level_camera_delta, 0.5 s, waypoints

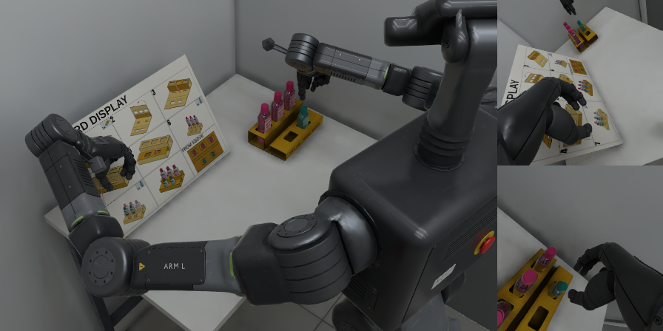R 163 922 1194, -3 100 2, 50 0 86, 33, tips 15 23 125, 24 71 125, 7 71 125, -10 40 66, -22 39 59. L -289 883 822, 2 100 0, -62 1 -79, 32, tips 15 -23 125, 24 -70 125, 6 -71 125, -10 -40 66, -22 -39 60. Base. Camera 1074, 0 71 70, 100 0 0

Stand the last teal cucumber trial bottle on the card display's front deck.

R494487499499492500500t500500500i500501500m500500500r500500500l500500500 L499502490501493500503t500503500i500497500m501497500r500500500l500500500 B500500500
